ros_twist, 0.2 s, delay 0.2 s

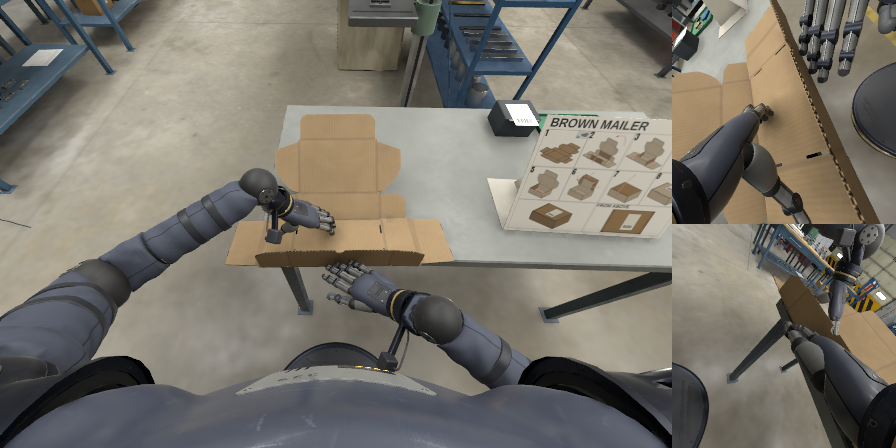R 275 -53 827, 8 10 -99, 65 75 13, 30, tips 56 104 74, 27 144 97, 4 154 102, -15 142 101, -37 120 89. L 447 94 827, -4 23 -97, -24 94 23, 96, tips 16 37 107, 18 -131 106, 0 -131 107, -13 -131 104, -31 -125 83. Base. Head 0 59. Camera 114 0 1440, 52 0 -85, 0 -100 0

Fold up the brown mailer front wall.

right_twist: {linear: {x: 0.065, y: -0.004, z: -0.027}, angular: {x: -0.03, y: 0.04, z: 0.07}}
right_gripper: {position: 0.030}
right_thumb: {thumb_x: 0.000, thumb_y: 0.000, thumb_z: 0.000}
right_index: {index_x: 0.000, index_y: 0.000, index_z: 0.000}
right_middle: {middle_x: 0.000, middle_y: 0.000, middle_z: 0.000}
right_ring: {ring_x: -0.005, ring_y: -0.002, ring_z: -0.002}
right_little: {little_x: 0.000, little_y: 0.000, little_z: 0.000}
left_twist: {linear: {x: 0.000, y: 0.000, z: 0.000}, angular: {x: 0.00, y: 0.00, z: 0.00}}
left_gripper: {position: 0.096}
left_thumb: {thumb_x: 0.000, thumb_y: 0.000, thumb_z: 0.000}
left_index: {index_x: -0.006, index_y: -0.002, index_z: -0.001}
left_middle: {middle_x: 0.010, middle_y: -0.002, middle_z: 0.002}
left_ring: {ring_x: 0.000, ring_y: 0.000, ring_z: 0.000}
left_little: {little_x: 0.000, little_y: 0.000, little_z: 0.000}
cmd_vel: {linear: {x: 0.000, y: 0.000}, angular: {z: 0.00}}
head: {pan: 0.00, tilt: 0.00}
